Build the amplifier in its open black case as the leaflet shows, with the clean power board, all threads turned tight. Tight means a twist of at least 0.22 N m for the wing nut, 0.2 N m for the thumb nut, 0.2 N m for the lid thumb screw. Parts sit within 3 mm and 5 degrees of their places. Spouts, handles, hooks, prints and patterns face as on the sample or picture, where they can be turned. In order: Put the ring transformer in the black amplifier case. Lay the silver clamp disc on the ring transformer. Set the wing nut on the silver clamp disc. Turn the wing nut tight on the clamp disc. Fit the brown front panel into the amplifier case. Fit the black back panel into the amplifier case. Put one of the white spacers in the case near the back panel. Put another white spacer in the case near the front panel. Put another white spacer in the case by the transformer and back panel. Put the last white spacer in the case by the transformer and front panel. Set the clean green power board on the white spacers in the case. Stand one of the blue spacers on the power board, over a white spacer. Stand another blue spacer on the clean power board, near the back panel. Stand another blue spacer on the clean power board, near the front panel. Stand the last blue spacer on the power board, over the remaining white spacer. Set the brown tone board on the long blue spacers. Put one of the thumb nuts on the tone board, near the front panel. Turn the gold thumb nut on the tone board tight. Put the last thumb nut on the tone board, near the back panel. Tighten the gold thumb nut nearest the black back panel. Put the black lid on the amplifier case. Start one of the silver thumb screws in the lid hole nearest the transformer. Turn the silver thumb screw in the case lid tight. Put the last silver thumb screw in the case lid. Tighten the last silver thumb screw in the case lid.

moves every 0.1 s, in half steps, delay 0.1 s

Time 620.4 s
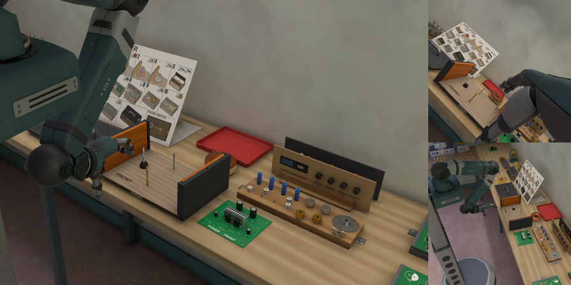C527 R447631464515588545538453580096t515488623i521606624m504606625e456535473

hold
B500500498
B501500493
B503500486
B504500478
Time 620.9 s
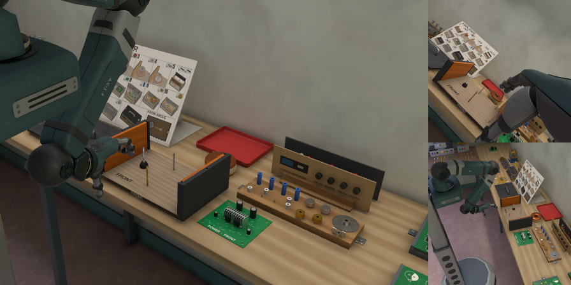C527 R449631464516588545539453579096t515488623i521606624m504606625e458535473

B505500471
B506500464
R501500499 B508500458
B509500452
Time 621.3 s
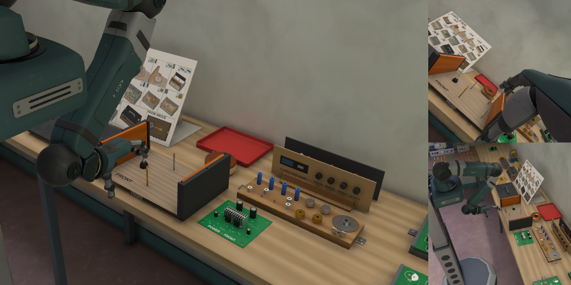C527 R458631462521588543547453574096t515488623i521606624m504606625e468535471

B510500446
B511499441
B512499436
B513499432
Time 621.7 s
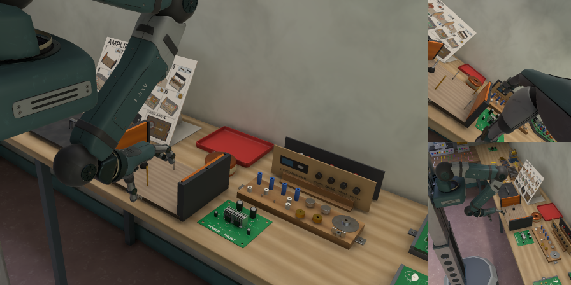C527 R474631458528588538559453565096t515488623i521606624m504606625e485535465

B513499428
B514499423
B515499420
R501500499 B515499419
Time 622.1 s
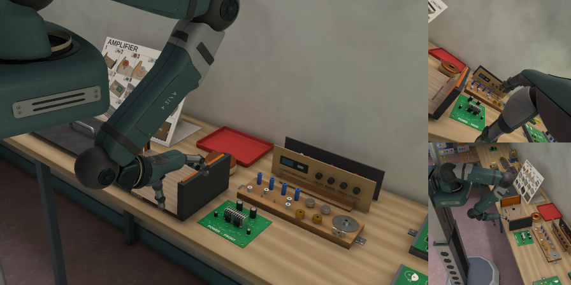C527 R492631449536588531572453550096t515488623i521606624m504606625e505535453

B515499417
B516499415
B516499414
B516499413
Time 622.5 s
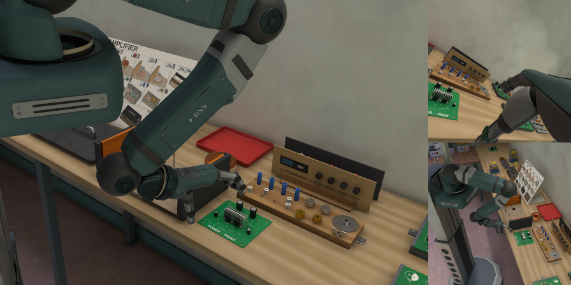C527 R510631434542588521583453531096t515488623i521606624m504606625e523535435

R501500499500500500500 B516498414
B515499416
B515499418
B515499420
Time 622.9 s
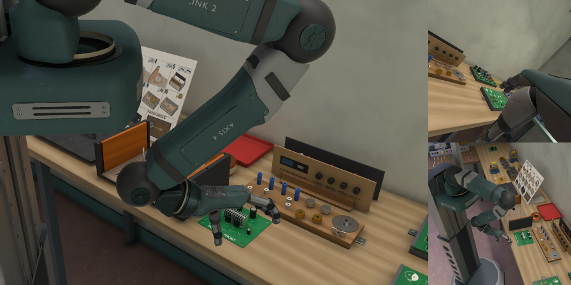C527 R523631415546588510588453509096t515488623i521606624m504606625e536535412

B514499422
R500500500 B513499426
B513499431
B512499435
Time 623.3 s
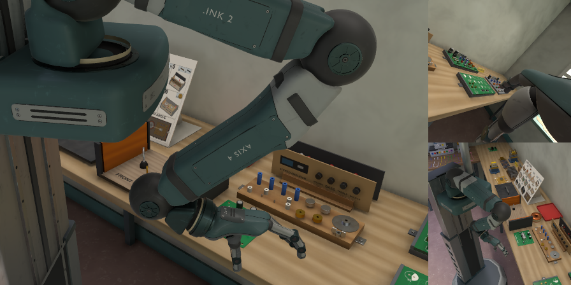C527 R530631396548588499587453489096t515488623i521606624m504606625e542535391

B511499440
B510499445
B509499452
B508499457
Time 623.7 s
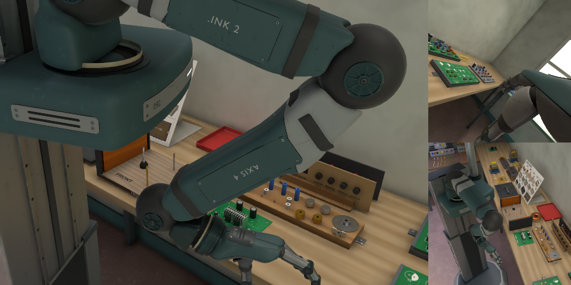C527 R533631380547588492584453475096t515488623i521606624m504606625e544535373

B507499464
B506499470
B504499477
R499500501 B503499484
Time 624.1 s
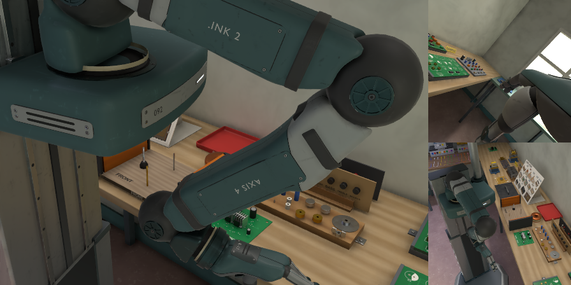C527 R534631372546588487582453467096t515488623i521606624m504606625e544535364

R500498503 B502499492
B498499497
R500500500 B488499500
B474499500
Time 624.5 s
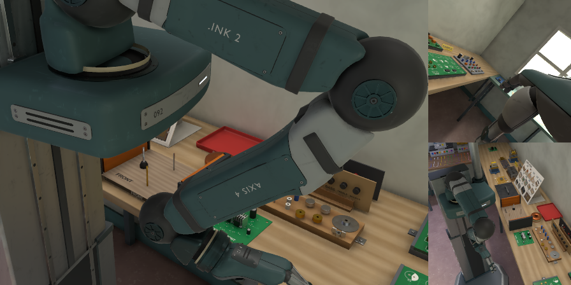C527 R533631372545588487582453466096t515488623i521606624m504606625e542535364

B460500497
B449500495
B442500496
B439500498
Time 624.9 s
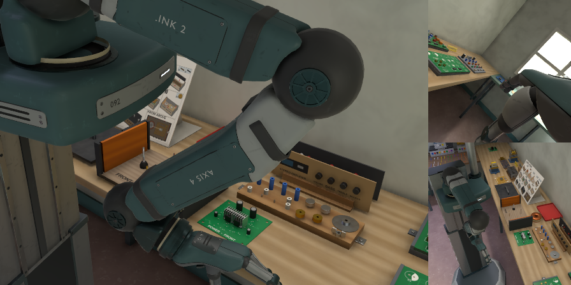C527 R513631379546588487582453467096t515488623i521606624m504606625e523535371

B441500497
B446500498
B454500498
B465500498
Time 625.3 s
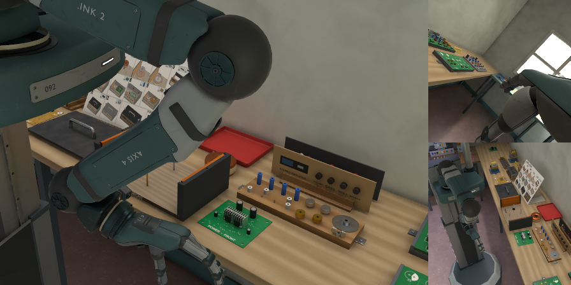C527 R491631388546588487581453467096t515488623i521606624m504606625e502535380

B479500498
hold
hold
hold
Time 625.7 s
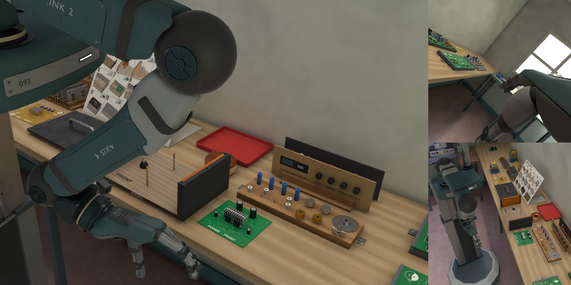C527 R486631389546588487581453466096t515488623i521606624m504606625e496535381

hold
hold
hold
hold
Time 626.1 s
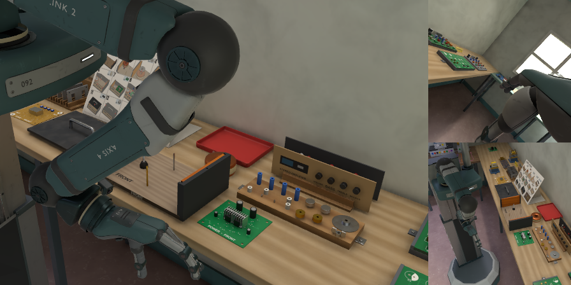C527 R486631389546588487581453466096t515488623i521606624m504606625e497535381

hold
hold
hold
Rt500498499i500503498m500501499
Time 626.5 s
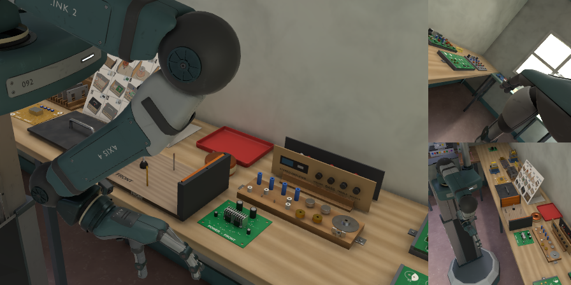C527 R487631390546588487581453466096t515488623i521606624m504606625e497535381

Rt500491496i500511495m500507497
Rt500483491i500519489m500514491
Rt501480486i500522485m500519487
Rt501483487i500517487m500514489
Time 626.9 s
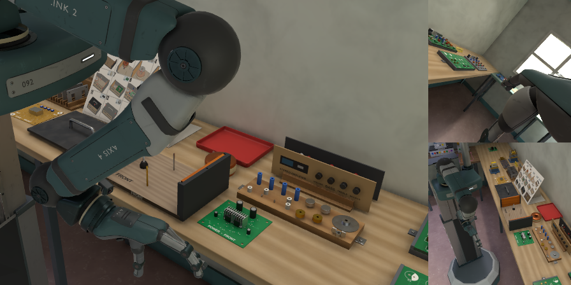C527 R487631389546588487581453466096t515473615i521621617m504619618e497535381

Rt500490491m500512490
Rt498496496i500504495
Rm500504497
Rt500503502i500494504m500497503
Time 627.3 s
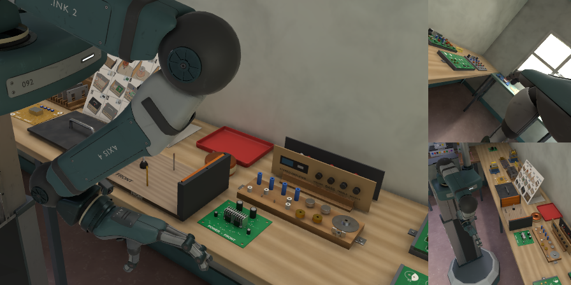C527 R487631389546588487581453466096t514464607i521629608m504630608e497535381

R512492510501494501500t501510508i500486510m500488510
R529482525501486504500t501512509i500487510m500488510
R548470543501478507500t500511508i500488509m500488509
R563460559501472510500t500508505i500495504m500494504
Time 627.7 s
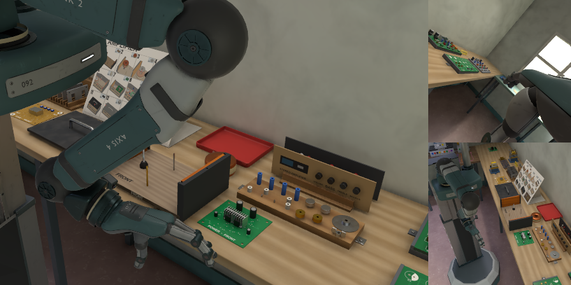C527 R492627394544589491586455474096t515474615i521616618m504618618e500526388

R571452570501470510500i500496503m500494504
R571450576501470510500t500504502
R567452580501470510500t500503502i500497501m500499500
R562452584500472511500t500505502i500491503m500494501
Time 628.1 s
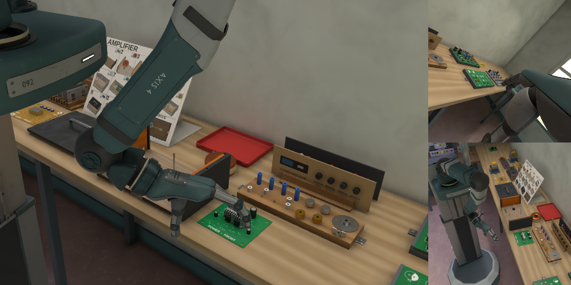C527 R507618410538593501592462493096t515481619i521612621m504613622e502501406

R556454587498472510500t500497499i500500499m500499500
R551454592498472510500t500503501i500497501m500497501
R546456596500474508500t500499500i500505498m500502500
R540456599500474508500m500502500
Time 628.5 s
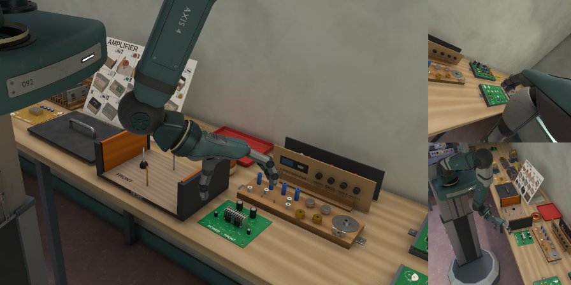C527 R518608429530595506594469512096t515483620i521609622m504610622e495481421

R535458602498474510500i500503499
R527458603497476508500
R522460605497476508500
R516460608497476508500
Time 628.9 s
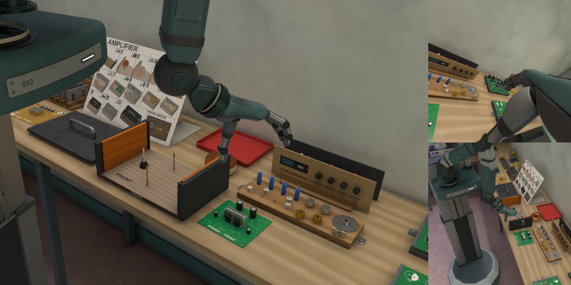C527 R525599451522597509592476530096t515482620i521612621m504612622e485467432

R509460609497476508500
R503462609497476508500
R498462609496478507500
R493462610497478506500
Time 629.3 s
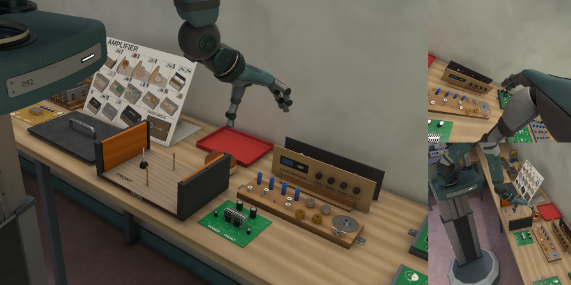C527 R526591473515598509587483547096t515482620i521612621m504612622e475460440

R488464610497478506500
R482464610496478507500
R478464608496478507500
R472464608496480507500
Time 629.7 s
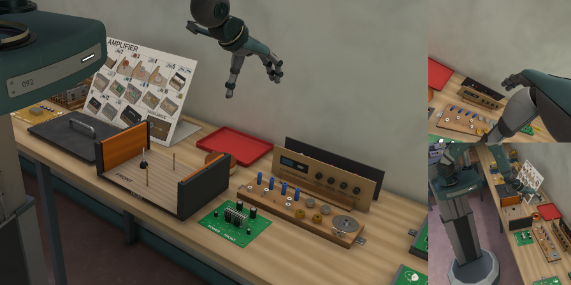C527 R523584496509599507579489561096t515482620i521612621m504612622e467456447

R468464606497480506500
R461466605496478504500
R457468603494478505500
R457468603494480505500
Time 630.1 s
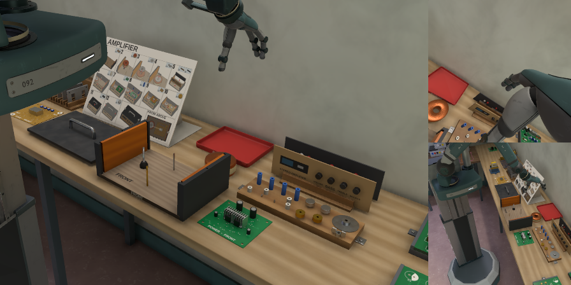C527 R516576518504600504569494572096t515482620i521612621m504612622e460456453

R457468600496482504500
R458468596496482504500
R466474578497486503500
R475484553499492501500
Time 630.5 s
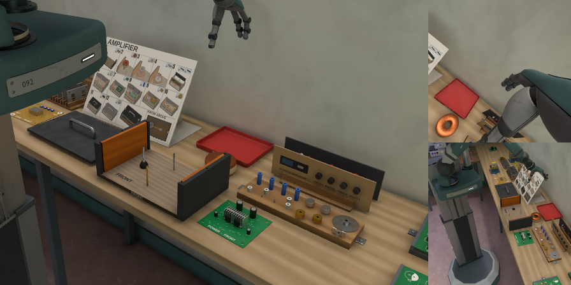C527 R509570538501600500559499581096t515482620i521612621m504612622e456458460

R485492528499496501500
hold
hold
hold
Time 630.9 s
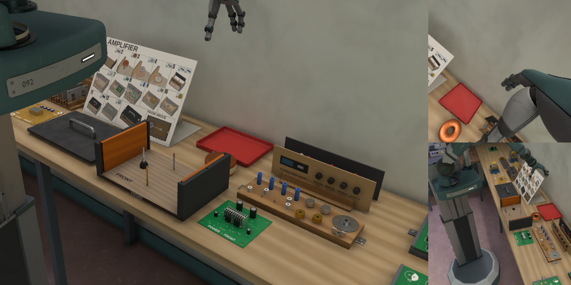C527 R507569541500600500558500582096t515482620i521612621m504612622e455458461

hold
R500502500
R500510500e500510500
R500518500e500520500
R499528499e499528499
